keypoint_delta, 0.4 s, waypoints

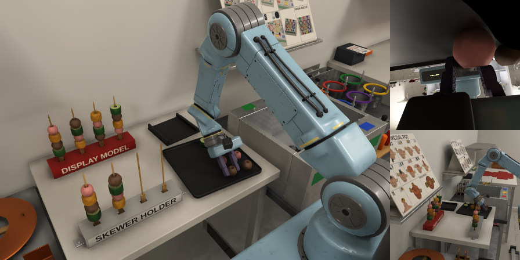R 100 646 712, 37 76 -53, 82 0 57, 29. Base. Camera 669, 0 57 82, 100 0 0

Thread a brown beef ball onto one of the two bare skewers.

R500489500505500503495500497
